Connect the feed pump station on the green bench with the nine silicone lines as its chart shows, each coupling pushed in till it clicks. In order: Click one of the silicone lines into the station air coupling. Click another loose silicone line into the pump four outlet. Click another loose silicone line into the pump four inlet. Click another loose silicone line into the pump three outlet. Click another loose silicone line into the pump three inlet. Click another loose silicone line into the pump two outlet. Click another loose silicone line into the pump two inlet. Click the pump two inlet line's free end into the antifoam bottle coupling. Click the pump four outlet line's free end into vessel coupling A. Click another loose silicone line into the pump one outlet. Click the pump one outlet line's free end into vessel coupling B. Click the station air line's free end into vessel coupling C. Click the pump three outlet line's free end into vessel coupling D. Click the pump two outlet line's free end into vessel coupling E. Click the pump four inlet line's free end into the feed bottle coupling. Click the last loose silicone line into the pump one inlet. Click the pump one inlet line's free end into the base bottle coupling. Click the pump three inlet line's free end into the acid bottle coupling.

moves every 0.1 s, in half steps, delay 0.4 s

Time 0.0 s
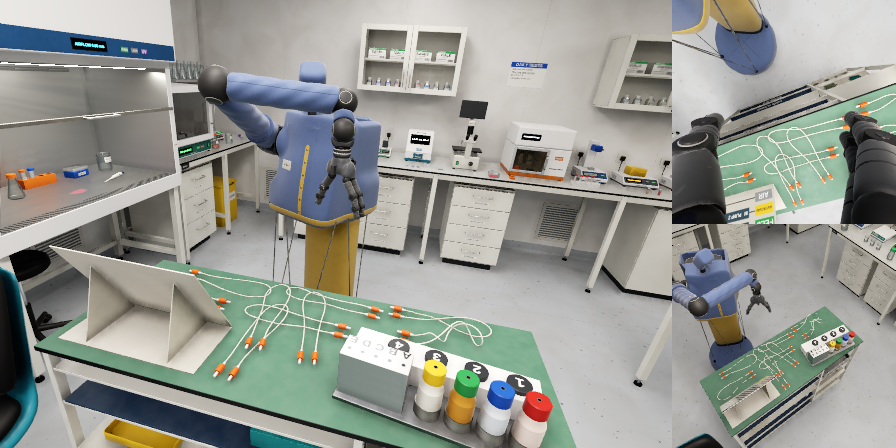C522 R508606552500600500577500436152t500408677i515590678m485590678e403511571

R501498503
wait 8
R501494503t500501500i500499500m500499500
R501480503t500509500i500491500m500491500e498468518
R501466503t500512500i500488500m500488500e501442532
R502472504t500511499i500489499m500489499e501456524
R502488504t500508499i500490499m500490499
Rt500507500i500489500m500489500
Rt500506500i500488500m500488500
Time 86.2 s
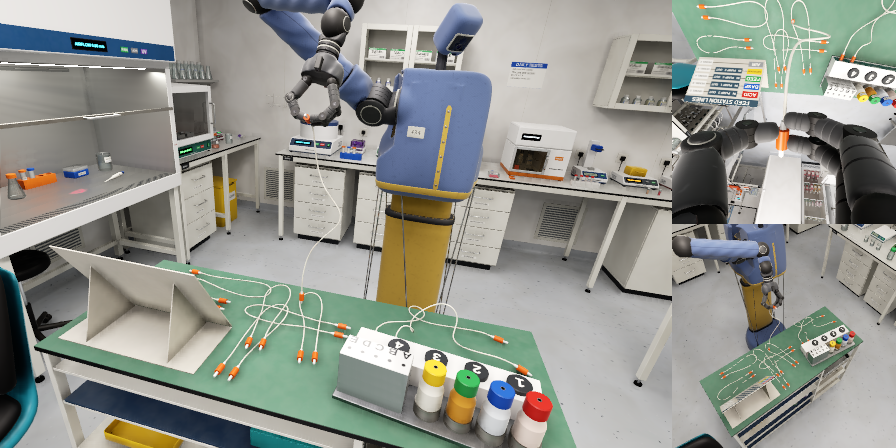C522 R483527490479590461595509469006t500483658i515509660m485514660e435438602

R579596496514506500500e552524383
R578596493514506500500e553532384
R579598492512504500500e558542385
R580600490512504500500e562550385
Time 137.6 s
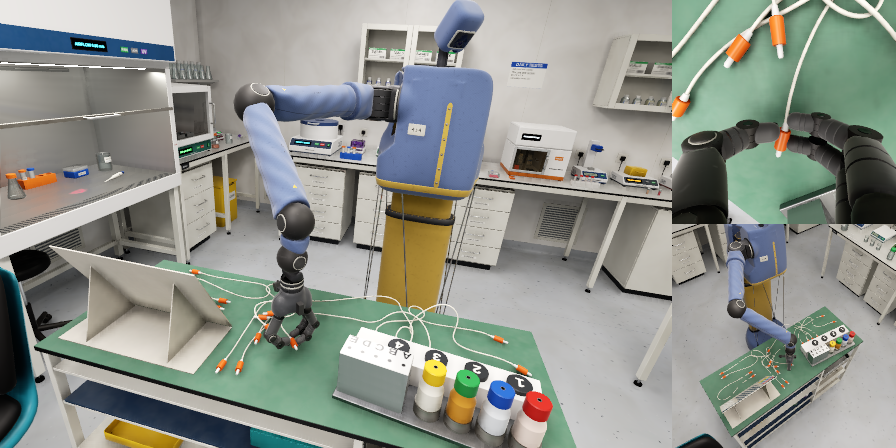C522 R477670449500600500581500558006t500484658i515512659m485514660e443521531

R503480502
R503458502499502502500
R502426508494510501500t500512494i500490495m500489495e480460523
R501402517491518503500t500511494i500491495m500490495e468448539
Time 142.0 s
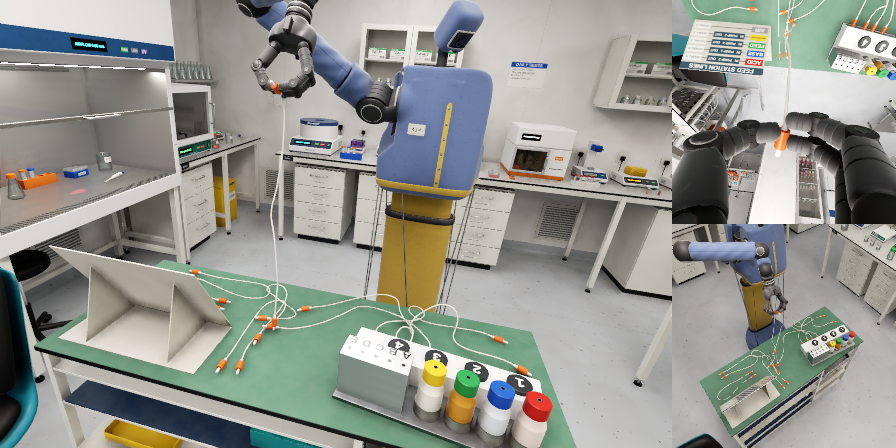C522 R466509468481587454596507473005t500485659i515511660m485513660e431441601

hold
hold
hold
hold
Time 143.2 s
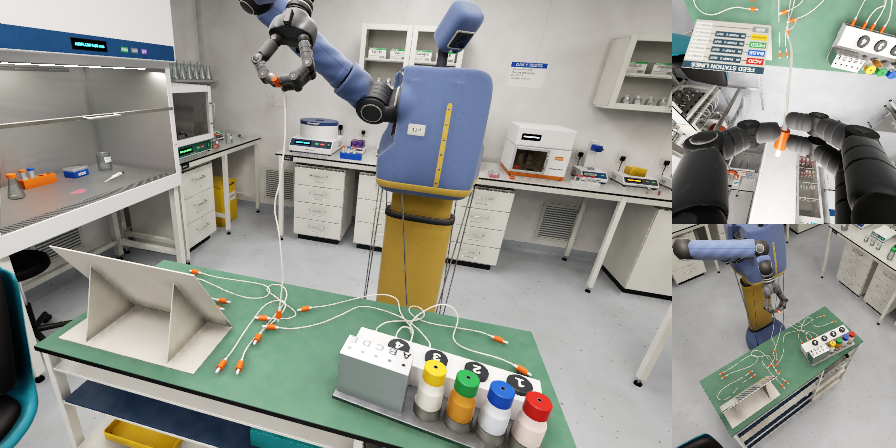C522 R466506468481587454596507473005t500485659i515511660m485513660e432439602

hold
hold
hold
hold
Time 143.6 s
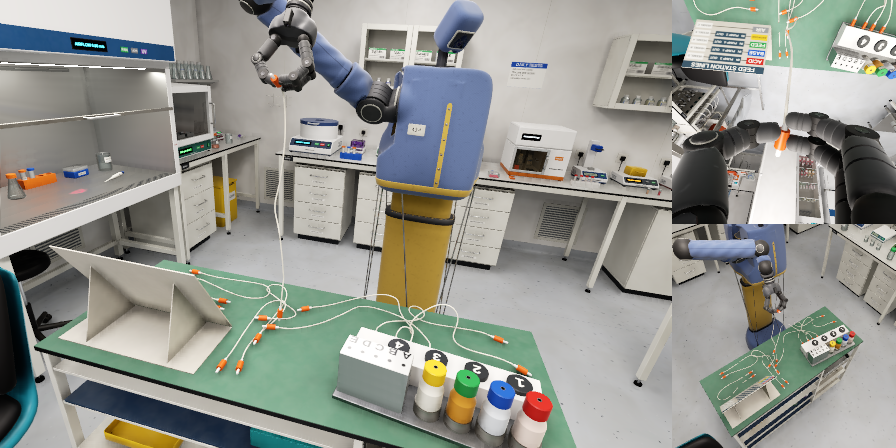C522 R466506468481587454596507473005t500485659i515511660m485513660e432439602

hold
hold
hold
hold
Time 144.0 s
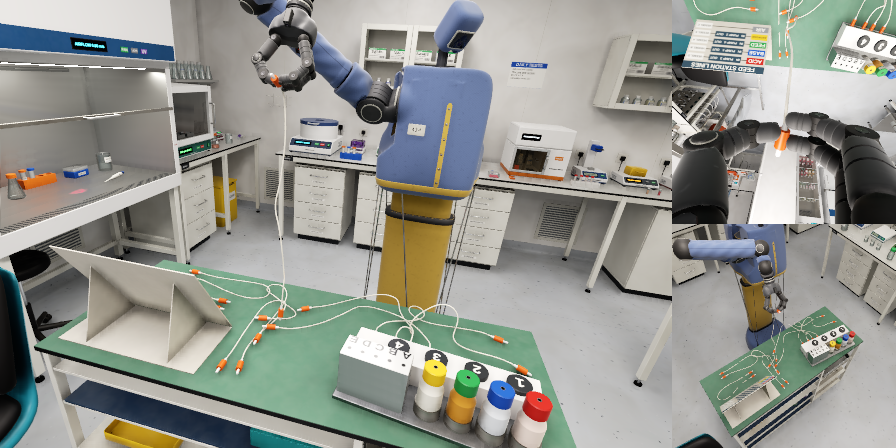C522 R466506468481587454596507473005t500485659i515511660m485513660e432439602

hold
hold
hold
hold
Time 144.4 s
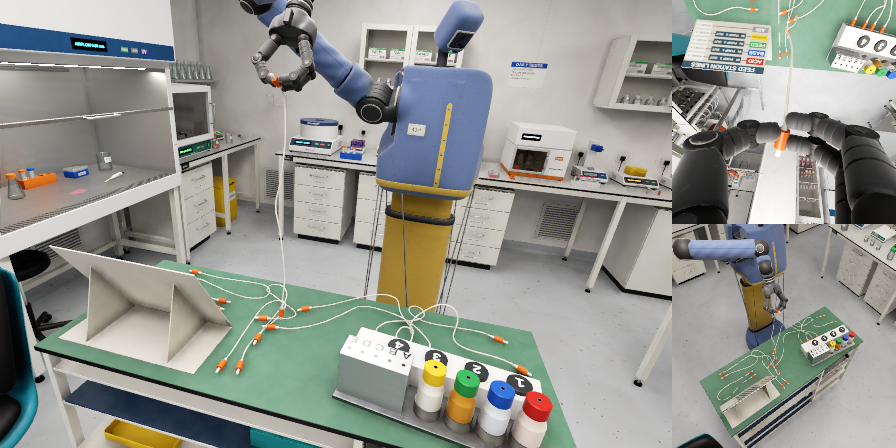C522 R466506468481587454596507473005t500485659i515511660m485513660e432439602

hold
hold
hold
hold
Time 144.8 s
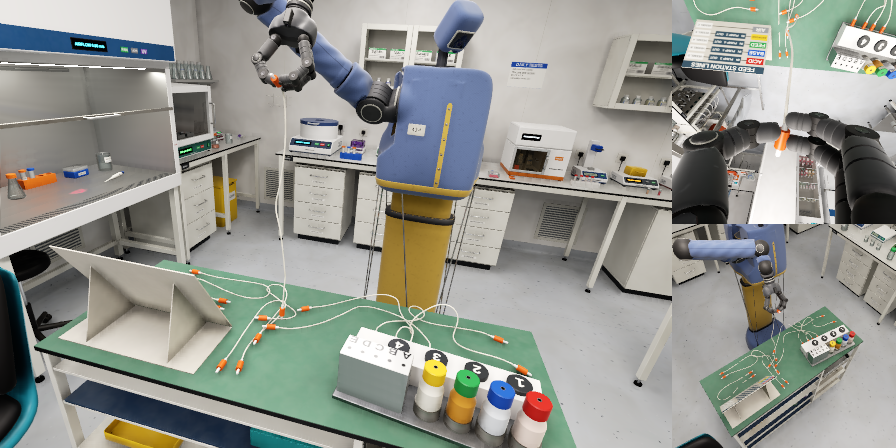C522 R466506468481587454596507473005t500485659i515511660m485513660e432439602

hold
hold
hold
hold
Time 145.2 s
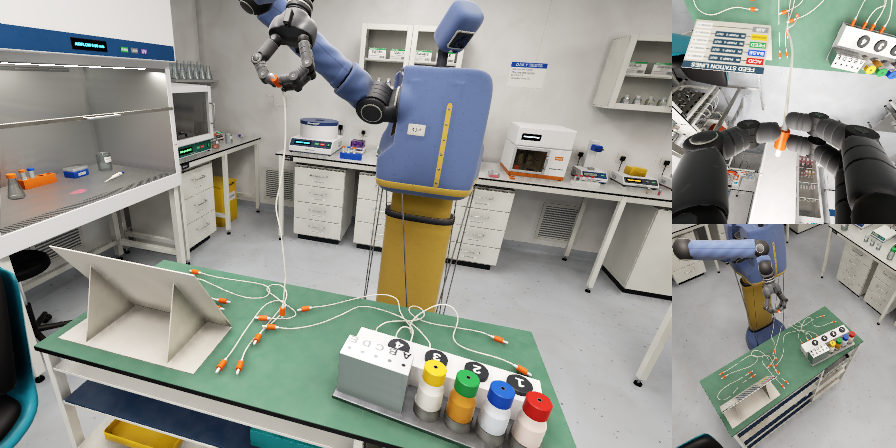C522 R466506468481587454596507473005t500485659i515511660m485513660e432439602

hold
hold
hold
hold
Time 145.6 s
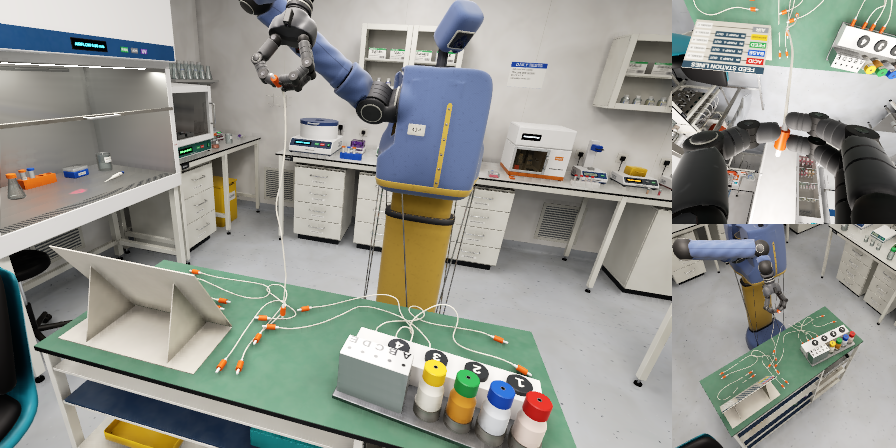C522 R466506468481587454596507473005t500485659i515511660m485513660e432439602

hold
hold
hold
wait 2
R504498498
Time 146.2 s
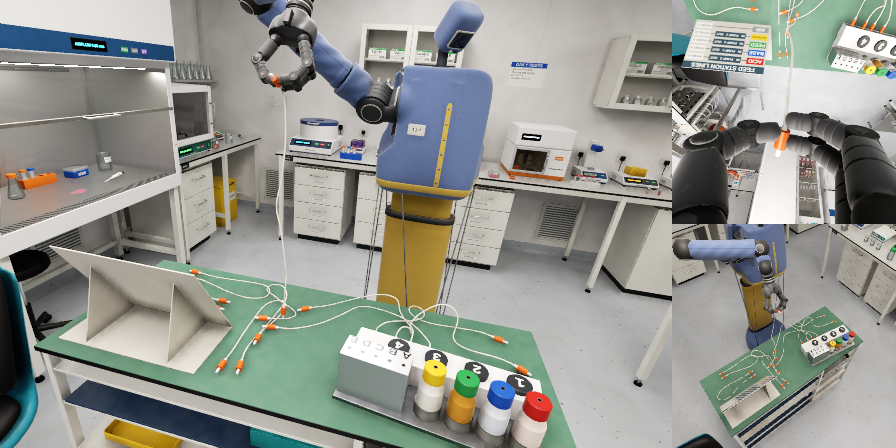C522 R466506468481587454596507473005t500485659i515511660m485513660e432439602

R510498478
R516498458
R519496445
R517496444e518492457
R516496446e520494458
R517496449i500490494m500488494e518498457
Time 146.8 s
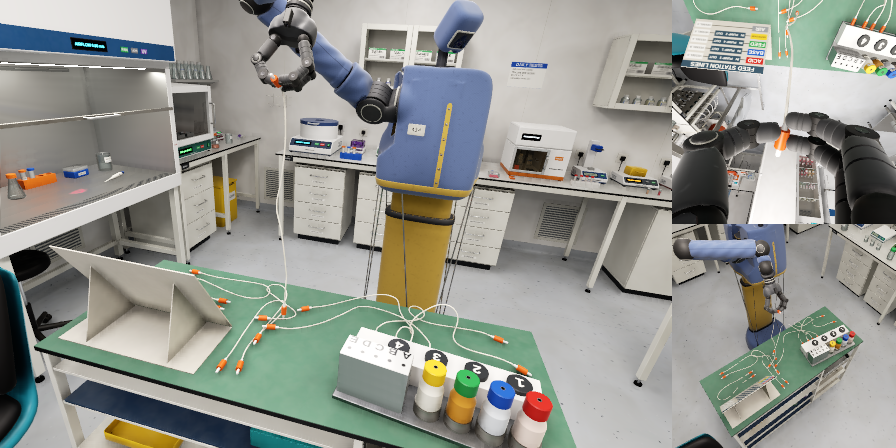C522 R466506466481587454596507473005t500485659i515510660m485513660e433439600

R515496450t500514491m500487493e518500457
R517496449t500514492
R518496447t500512493i500491495m500489495
R519496445
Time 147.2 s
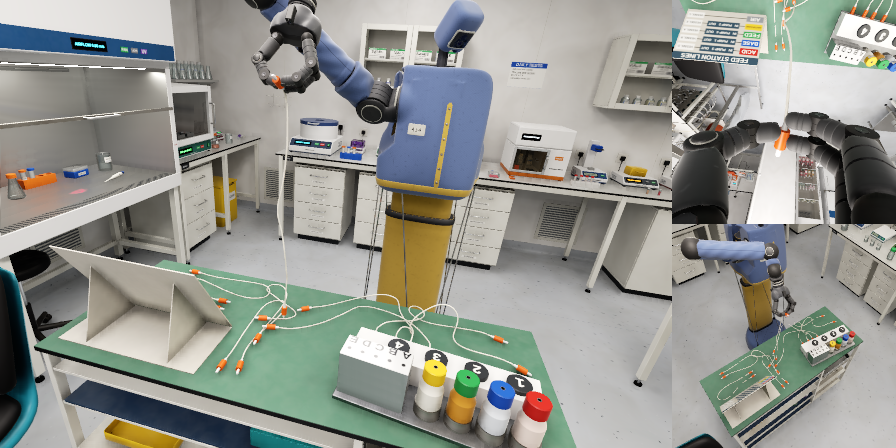C522 R469506454481587455596507473005t500485659i515510660m485513660e438436590

R519496445
R518498447
R517498449e527502455
R514498452e523502460
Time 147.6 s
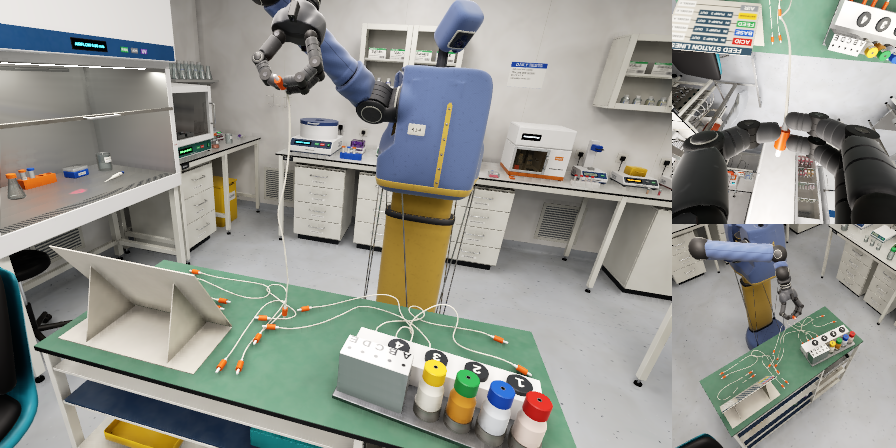C522 R471506442481587455596507473004t500485659i515510660m485513660e444435580

R511514472e507512471
R507534490e491522485
R503544502e483526494
R502542504e483526494
